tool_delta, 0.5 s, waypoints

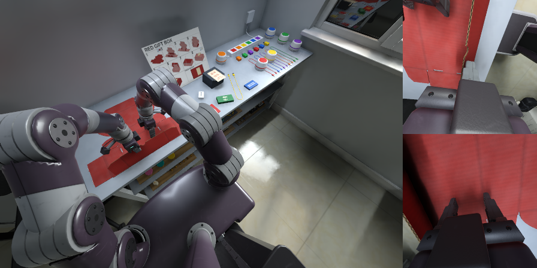R -301 689 422, -17 98 -13, -62 0 79, 61. L -316 629 279, 1 100 -1, 61 -1 -79, 0. Base. Camera 707, 0 86 51, 100 0 0

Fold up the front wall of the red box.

R498497510501500499501 L500471525501500500500 B500500500
